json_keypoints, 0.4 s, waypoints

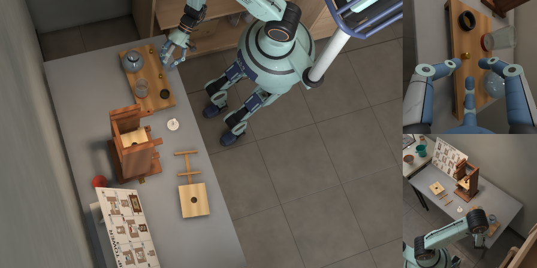R 355 -172 102, 68 36 -64, 69 -61 39, 33, tips 0 -25 147, 21 12 147, -21 12 147. Base. Camera 938 578 1945, -28 -21 -94, -85 51 14
{"arm": {"points": [274.1, -216.1, 178.4, 337.1, -156.2, 91.5, 373.7, -188.6, 111.9], "thumb": [0.0, -24.7, 146.9], "index": [21.4, 12.4, 146.7], "middle": [-20.8, 12.1, 146.5]}, "base": [0.0, 0.0, 0.000]}

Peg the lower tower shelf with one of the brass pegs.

{"arm": {"points": [316.4, -191.9, 137.6, 379.3, -131.9, 50.7, 416.1, -164.4, 71.1], "thumb": [0.0, -24.8, 146.9], "index": [21.6, 12.6, 146.8], "middle": [-21.1, 12.3, 146.7]}}
